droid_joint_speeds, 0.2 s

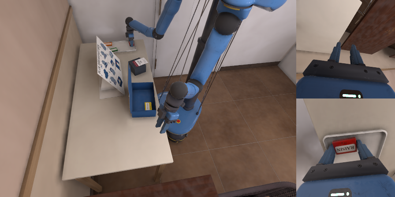R joints 66 13 81 0 -94 -54, 258 -613 16, 0 0 -100, 21 98 0, 68. L joints 25 20 116 0 -108 -27, 540 430 273, 41 19 -89, -1 98 20, 32. Torso joints 715. Base. Camera 776 711 1002, -29 -52 -80, -89 46 3

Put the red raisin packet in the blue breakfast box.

[0.00, 0.01, -0.01, 0.00, 0.00, 0.00, 0.34, 0.00, 0.00, 0.00, 0.00, 0.00, 0.00, 0.66, 0.000, 0.000, 0.000, 0.00]
